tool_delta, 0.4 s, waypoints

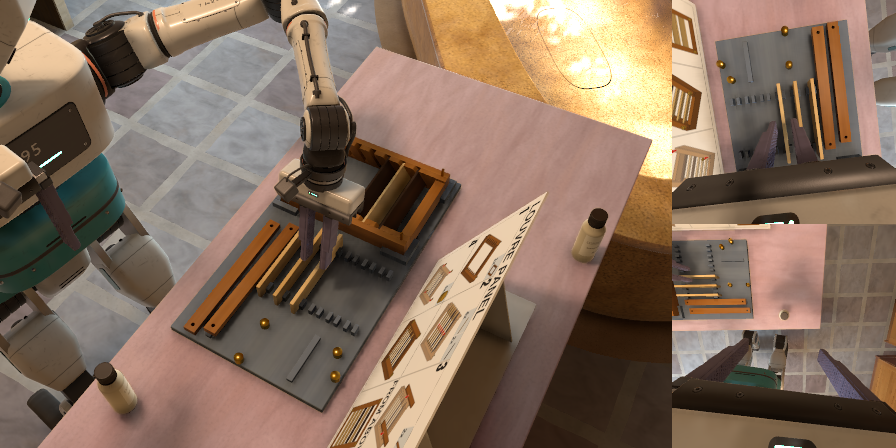R -406 691 462, 0 100 0, -64 0 -77, 128. L -65 946 662, -11 98 -18, -86 0 50, 26. Base. Camera 1023, -3 79 61, 100 3 0

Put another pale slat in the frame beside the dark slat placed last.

R500500500 L492500534500500501500 B500500500
